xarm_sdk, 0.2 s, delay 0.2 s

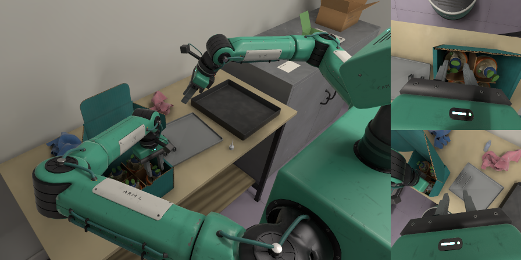R 641 -85 310, 34 33 -88, 65 -76 -3, 35. L 585 102 112, -15 0 -99, 4 100 -1, 38. Base. Camera 31 467 906, 52 -52 -68, -68 -74 4
right.set_servo_cartesian([641.0, -85.2, 309.9, -178.1, -28.2, 39.9])
right.set_gripper_position(271)
left.set_servo_cartesian([584.7, 102.3, 112.0, -179.4, -8.8, 177.5])
left.set_gripper_position(290)
base.move(0.0, 0.0, 0.0)

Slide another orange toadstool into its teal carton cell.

right.set_servo_cartesian([641.0, -85.4, 309.9, -178.1, -28.2, 39.9])
left.set_servo_cartesian([581.8, 102.6, 96.2, -179.4, -8.6, 177.5])
